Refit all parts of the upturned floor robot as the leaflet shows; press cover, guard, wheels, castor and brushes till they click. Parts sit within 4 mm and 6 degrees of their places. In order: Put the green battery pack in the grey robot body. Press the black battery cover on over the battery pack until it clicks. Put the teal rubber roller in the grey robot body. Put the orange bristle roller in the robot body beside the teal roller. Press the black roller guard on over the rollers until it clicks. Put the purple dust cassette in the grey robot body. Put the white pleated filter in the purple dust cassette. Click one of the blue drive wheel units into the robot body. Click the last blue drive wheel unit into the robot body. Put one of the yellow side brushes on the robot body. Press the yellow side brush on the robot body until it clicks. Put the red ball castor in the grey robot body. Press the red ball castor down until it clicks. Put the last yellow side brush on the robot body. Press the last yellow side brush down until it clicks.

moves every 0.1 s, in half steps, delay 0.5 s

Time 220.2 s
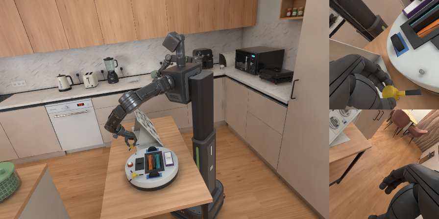C525 R478628724500600500407500462045t513510604i520568605m506568605r492534556l482533550e563593702 L425683514499600501405500470016t512477604i520448605m505448605r491464547l482465542e445592476

hold
hold
hold
L502500499
hold
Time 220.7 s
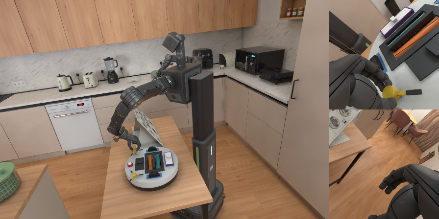C525 R478629725500600500407500462045t513510604i520568605m506568605r492534556l482533550e563594702 L431684503499600500401499486017t512477604i520448605m506448605r491464547l482465542e449586475

L500506500497500500500
L500510503
L500512503
L501512502
L500512500
L502512499
L502510499
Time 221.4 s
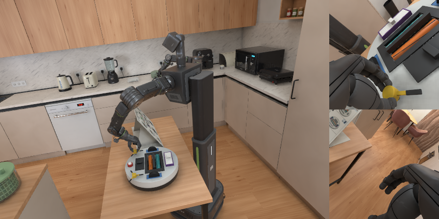C525 R478629724500600500407500462045t513510604i520568605m506568605r492534556l482533550e563594702 L432685502500600499401500488017t512477604i520448605m506448605r491464547l482465542e448586475

hold
hold
hold
hold
L503502500
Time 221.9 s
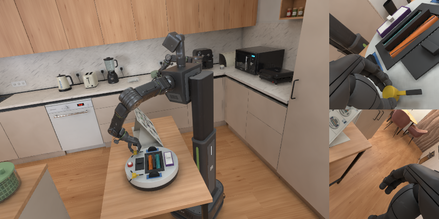C525 R478629725500600500407500462045t513510604i520568605m506568605r492534556l482533550e563594702 L432687502500600499401500488017t512477604i520448605m506448605r491464547l482465542e447587476

Lt501491498i500504499m499504499
L502504499t500497500i500501500m500501500
L502502499t500501500i500499500m500499500
Lt500501500
Lt500502500i499498500m500498500
Lt500502500i500497500m500497500
Lt500504500i500495500m501495500
